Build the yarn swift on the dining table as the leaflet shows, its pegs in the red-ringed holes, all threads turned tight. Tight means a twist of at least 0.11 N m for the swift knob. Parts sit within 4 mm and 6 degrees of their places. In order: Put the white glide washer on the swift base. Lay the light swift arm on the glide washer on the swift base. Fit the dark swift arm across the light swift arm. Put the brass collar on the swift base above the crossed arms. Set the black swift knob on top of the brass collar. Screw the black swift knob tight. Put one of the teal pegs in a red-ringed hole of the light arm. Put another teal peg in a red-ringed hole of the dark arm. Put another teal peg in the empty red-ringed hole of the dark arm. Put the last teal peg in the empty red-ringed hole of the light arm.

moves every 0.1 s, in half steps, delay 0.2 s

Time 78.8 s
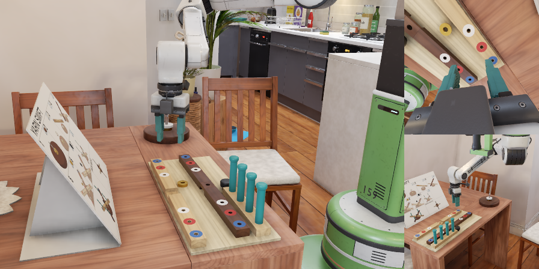C519 R480597507500600500401500516048e497502586

R513506399500462500500e469508405
R512506402500464500500e475512405
R511508408498466501500e482506414
R508518436498470501500e490510437
R505526466500478500500
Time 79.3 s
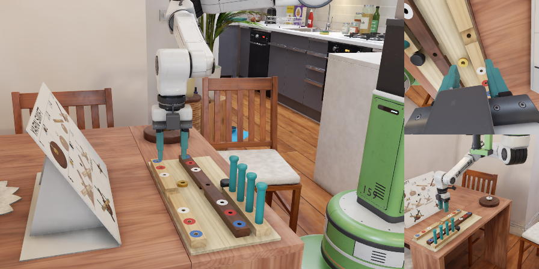C519 R483599481500600500402500482048e488505562

R503520487500488500500
hold
hold
hold
hold
hold
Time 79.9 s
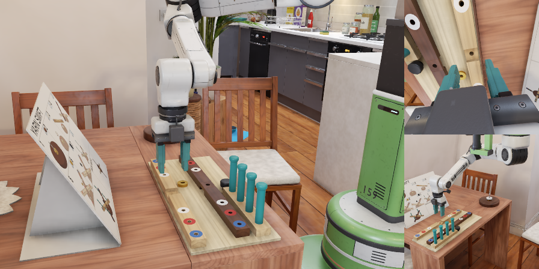C519 R485603474500600500405500469048e487507552

R499498502
hold
R500498500
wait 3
R500518500
R500538500
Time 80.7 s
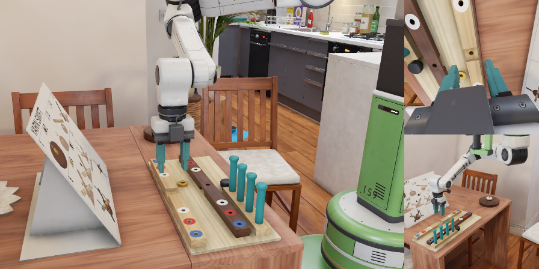C519 R484603474500600500405500469048e487507552

R502552499
R502556499
R500554500
R500548500
R502538501e505522488
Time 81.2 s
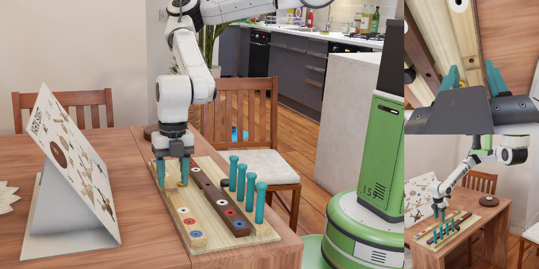C519 R484614474500600500405500469048e488514551

R502528501e504514491
R500514500
hold
hold
R500498500500500500475
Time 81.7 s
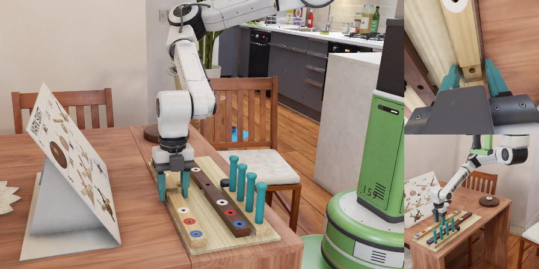C519 R485621474500600500405500469048e490520549

hold
hold
R500500500
hold
hold
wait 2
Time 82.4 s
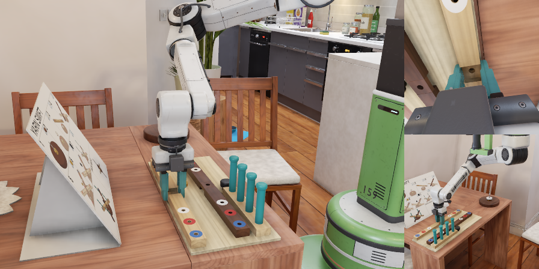C519 R484621474500600500405500469032e490520549

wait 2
R501476502
R500450506
R496424524
R495416545e493438553
R490432573e501440576
R488456596e511450590
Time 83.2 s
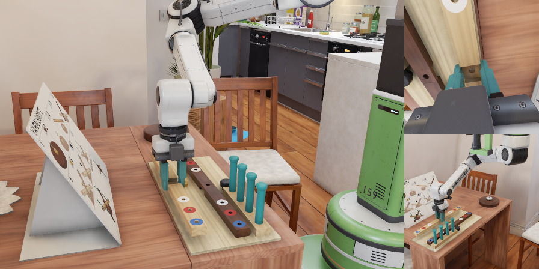C519 R484613476500600500405500469032e489514553

R487478609e521462596
R488486611e529470594
R487490609e534472590
R488492611e536470584
R486492611e539466579
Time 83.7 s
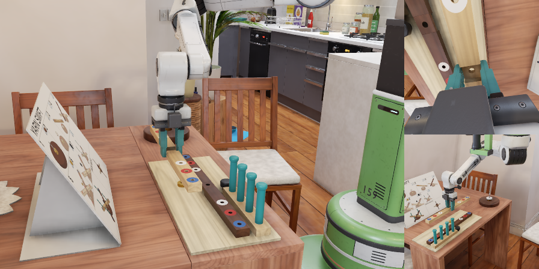C519 R481602500500600500405500469032e492502575

R486490611e542466576
R486490611e546468573
R488490611
R486490611
R487492609e549468553
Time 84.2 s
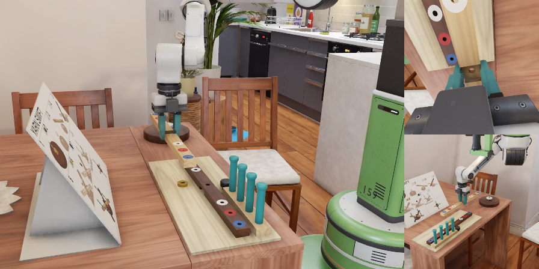C519 R478600529500600500405500469032e503494596

R485490609
R488490611e563490558
R486490611e561498552
R488490611
R485488609
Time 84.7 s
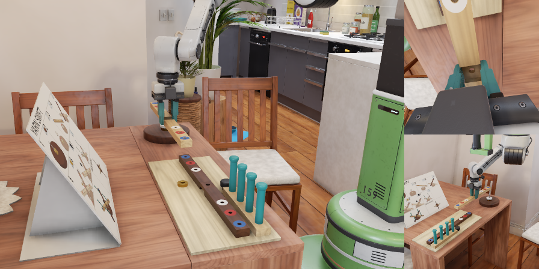C519 R474598558500600500405500469032e518487612

R487490609
R487490609e534480520
R487494602e529490517
R490508573e525516516
R494520541e521544515
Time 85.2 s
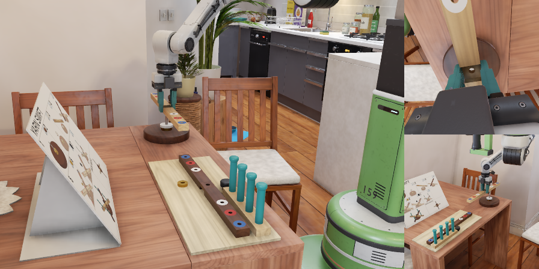C519 R471596587500600500405500469032e530484620

R498518517
hold
hold
hold
hold
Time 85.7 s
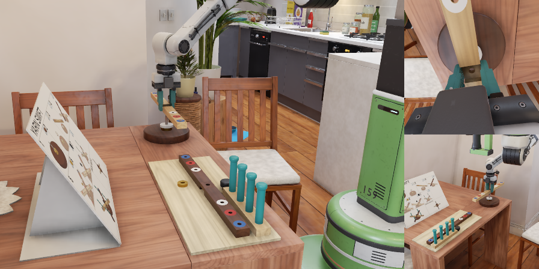C519 R469598598500600500405500469032e534489623

hold
hold
R501498498
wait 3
R501510502
R499520502
R500524500
